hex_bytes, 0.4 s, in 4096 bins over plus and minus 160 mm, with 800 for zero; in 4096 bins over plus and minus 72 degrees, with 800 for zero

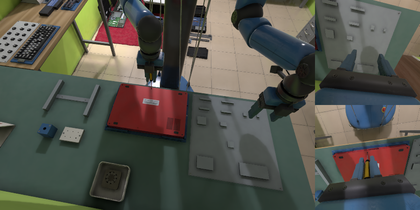R -17 533 452, 0 100 0, 99 0 -10, 18. L 368 497 262, 0 100 0, 99 -1 -16, 63. Base. Camera 633, 1 86 52, 100 -2 0

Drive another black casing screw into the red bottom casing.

801805801801804D54FEB80080080080080080054C800800800
